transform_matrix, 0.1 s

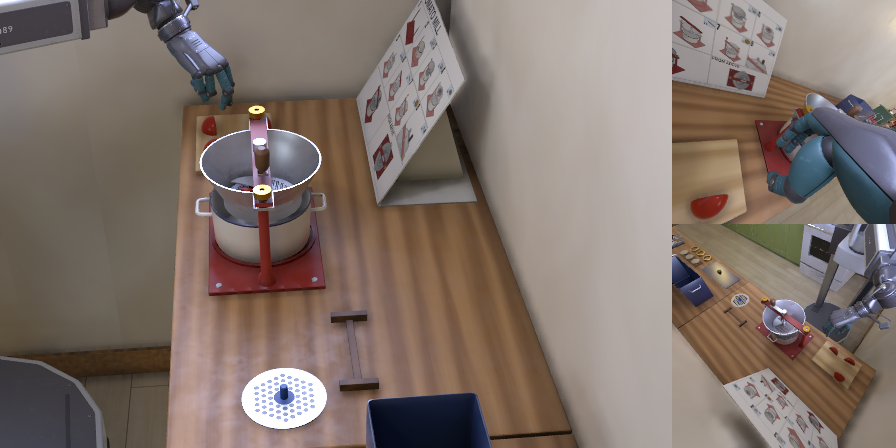R 611 106 172, 8 -1 -100, 64 -76 6, 36, tips 15 22 122, 24 73 123, 6 73 123, -9 32 78, -18 33 71. Base. Camera 461 -1678 1142, 17 80 -58, 98 -21 0
matrix: 0.761 0.645 0.075 0.611 0.647 -0.762 -0.012 0.106 0.049 0.058 -0.997 0.172; gripper: 0.036; thumb: 0.015 0.022 0.122; index: 0.024 0.073 0.123; middle: 0.006 0.073 0.123; ring: -0.009 0.032 0.078; little: -0.018 0.033 0.071
base: 0.000 0.000 0.000

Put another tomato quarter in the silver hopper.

matrix: 0.651 0.758 0.039 0.606 0.758 -0.652 0.004 0.142 0.029 0.027 -0.999 0.135; ring: -0.009 0.031 0.078
